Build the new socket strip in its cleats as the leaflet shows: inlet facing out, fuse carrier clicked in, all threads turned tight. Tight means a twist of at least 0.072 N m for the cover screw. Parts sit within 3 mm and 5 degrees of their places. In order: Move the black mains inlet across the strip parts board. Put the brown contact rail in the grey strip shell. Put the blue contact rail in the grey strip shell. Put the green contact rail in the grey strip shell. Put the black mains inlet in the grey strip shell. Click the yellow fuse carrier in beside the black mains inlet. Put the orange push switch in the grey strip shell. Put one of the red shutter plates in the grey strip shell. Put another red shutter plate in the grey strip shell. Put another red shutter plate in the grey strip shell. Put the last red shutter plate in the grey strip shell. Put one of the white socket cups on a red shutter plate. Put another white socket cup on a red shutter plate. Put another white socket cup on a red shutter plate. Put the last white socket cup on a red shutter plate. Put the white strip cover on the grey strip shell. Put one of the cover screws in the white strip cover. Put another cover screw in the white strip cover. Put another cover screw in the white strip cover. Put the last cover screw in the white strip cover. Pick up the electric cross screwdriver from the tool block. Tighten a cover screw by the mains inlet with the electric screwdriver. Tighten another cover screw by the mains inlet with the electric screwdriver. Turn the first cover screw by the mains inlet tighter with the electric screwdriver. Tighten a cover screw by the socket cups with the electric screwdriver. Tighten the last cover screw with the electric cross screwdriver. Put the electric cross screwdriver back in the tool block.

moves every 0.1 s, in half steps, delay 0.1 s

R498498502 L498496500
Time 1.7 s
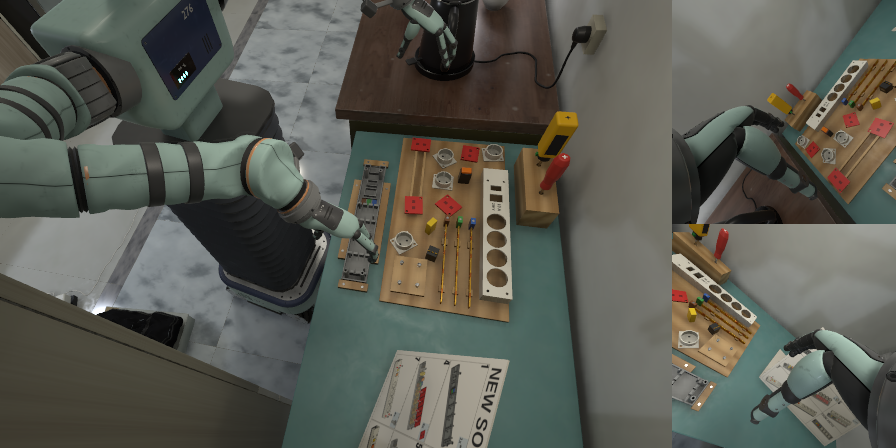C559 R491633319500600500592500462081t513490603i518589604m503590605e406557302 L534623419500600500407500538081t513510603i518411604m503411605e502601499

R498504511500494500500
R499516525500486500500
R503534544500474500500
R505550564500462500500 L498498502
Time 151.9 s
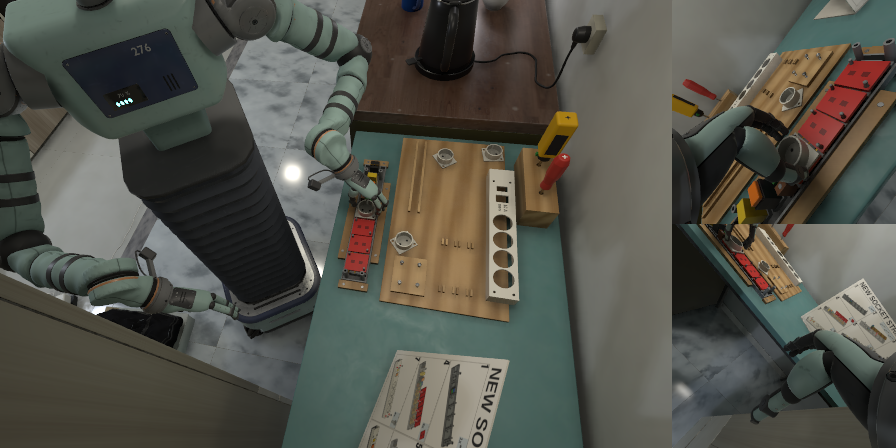C559 R419677307500600500599500489081t513490603i518589604m503590605e329647332 L501692374499600497408500540051t513493605i518429605m503429605e498644458

L572482537500488500500e524450532
L587490545500484500500e521446535
L594494547501482498500e519448530
L594498547501482498500
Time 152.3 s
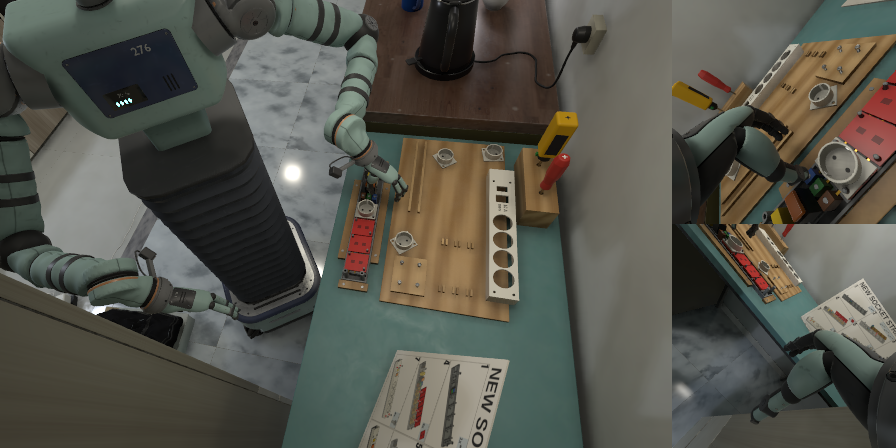C559 R419677307500600500599500489081t513490603i518589604m503590605e329647332 L515687381499600497405500532052t513493605i518428605m504429605e503633464

L593496545502482499500
L591494546502482499500
L592496547501482498500
L592496547499484498500e511468507
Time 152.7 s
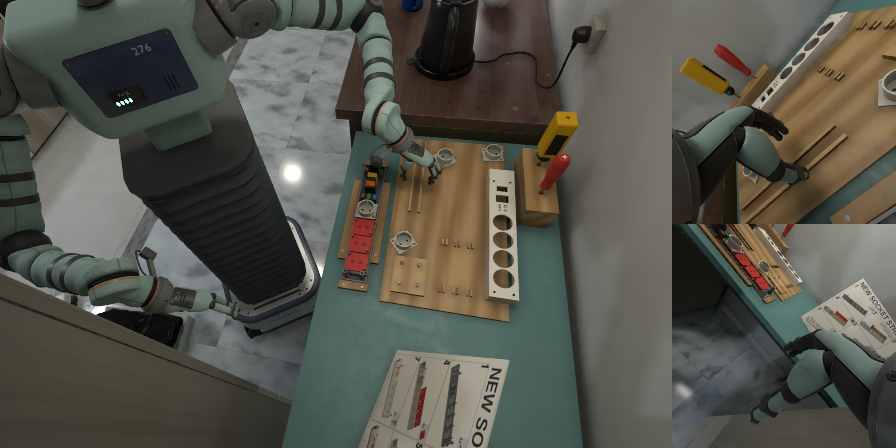C559 R419677307500600500599500489081t513490603i518589604m503590605e329647332 L537687391499600498402500519052t513493605i518428605m504429605e506624469

L591496546499484498500
L591496546502482499500
L592494547502482499500
L591496546501482498500
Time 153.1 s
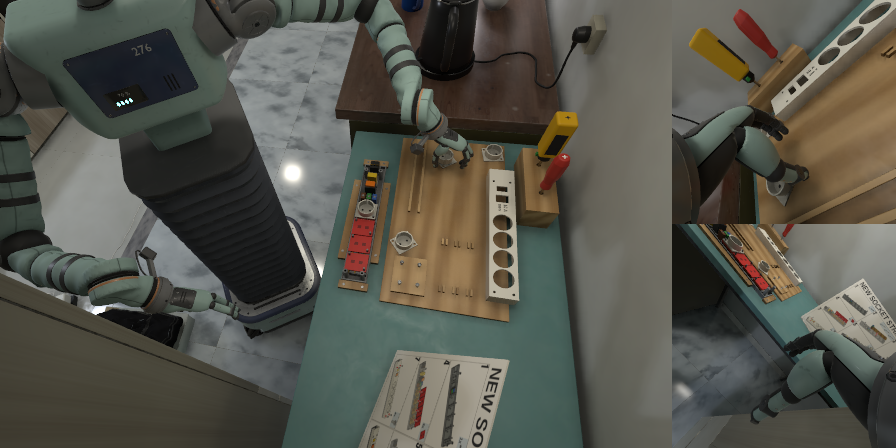C559 R419677307500600500599500489081t513490603i518589604m503590605e329647332 L558688401499600498400499506052t513493605i518428605m504429605e508619469

L591496546501482498500
L589496544501484498500
L584498542501484498500
L562506533502488499500
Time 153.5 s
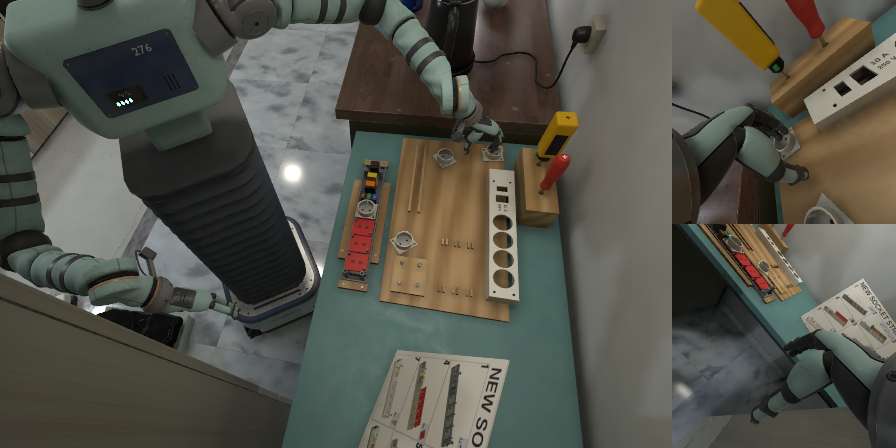C559 R419677307500600500599500489081t513490603i518589604m503590605e329647332 L579687411500600499400500493052t513493605i518428605m504429605e511618465

L540512521502492499500
L517514509
L503514503
L498508501
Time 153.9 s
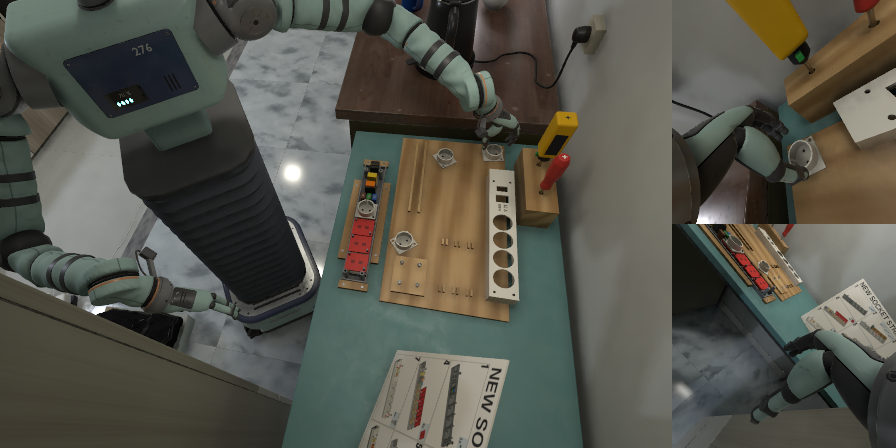C559 R419677307500600500599500489081t513490603i518589604m503590605e329647332 L589690416499600500401499486052t513493605i518428605m504429605e512621459

L498502501
hold
hold
L496496501
